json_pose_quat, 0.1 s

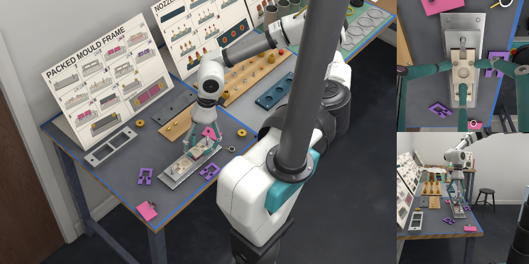R 412 -216 847, 0 21 -98, -86 49 11, 42, tips 0 -27 199, 25 13 199, -23 13 199. Base. Camera -283 517 2182, 43 -46 -78, -72 -69 1
{"arm": {"position": [0.412, -0.216, 0.847], "rotation": [0.051, -0.495, 0.863, 0.091], "gripper": 0.042, "thumb": [0.000, -0.027, 0.199], "index": [0.025, 0.013, 0.199], "middle": [-0.023, 0.013, 0.199]}, "base": [0.000, 0.000, 0.000]}

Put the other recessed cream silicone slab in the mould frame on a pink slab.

{"arm": {"position": [0.412, -0.217, 0.843], "gripper": 0.027, "thumb": [0.000, -0.021, 0.198], "index": [0.018, 0.006, 0.197], "middle": [-0.019, 0.011, 0.198]}}
